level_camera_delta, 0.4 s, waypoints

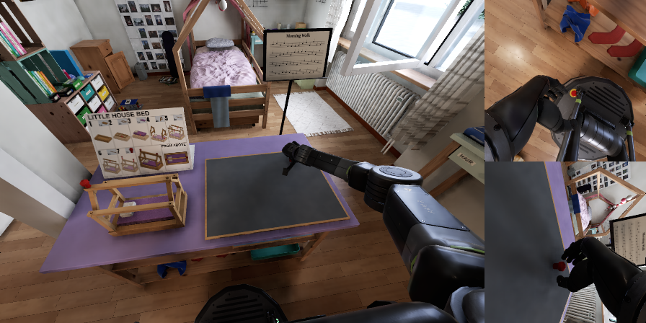R 256 645 639, 40 84 37, -58 -8 81, 36, tips 12 21 124, 21 72 125, 4 73 125, -12 74 121, -28 75 109. L -266 929 -43, 76 65 4, 62 -71 -34, 60, tips 15 -9 124, 21 -84 126, 4 -84 125, -12 -85 122, -28 -87 109. Base. Head -8 46. Camera 1439, 0 73 69, 100 0 0

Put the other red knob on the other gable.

R500500500500500500485t501512500i501493501m500500500r500501500l500500500 L500500500500500500501t500500500i500500500m500500500r500500500
